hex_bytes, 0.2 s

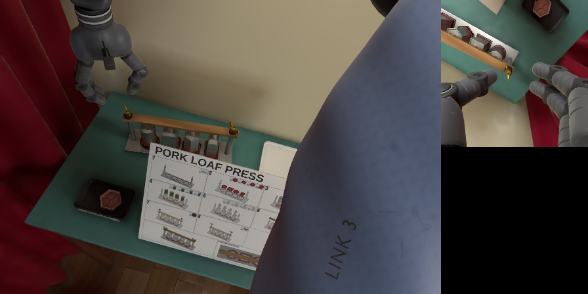R -186 493 463, 0 100 0, -94 0 -35, 50, tips 0 -37 176, 15 35 178, -15 35 178. Base. Camera 1608, 11 83 55, 99 -13 0

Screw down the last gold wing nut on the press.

done
